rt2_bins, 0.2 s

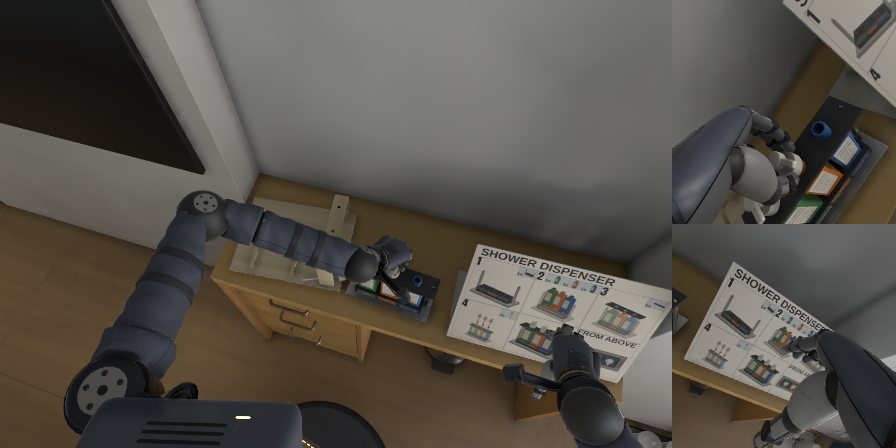R 430 -351 1142, 0 0 -100, 100 0 0, 96, tips 15 -12 123, 21 106 124, 4 106 125, -13 107 122, -28 104 102. L 547 -21 993, 0 0 -100, -94 34 0, 24, tips 12 -27 124, 23 -63 125, 6 -67 126, -10 -40 61, -21 -40 55. Base. Camera 157 -108 1995, 40 24 -89, 42 -90 -6

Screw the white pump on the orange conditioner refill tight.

0 128 128 128 128 128 128 0 128 128 128 128 128 128 128 128 128 128 128 128 128 128 128 128 128 128 128 128 102 233 128 125 127 128 129 127 128 130 127 128 128 127 128 128 127 128 128 128
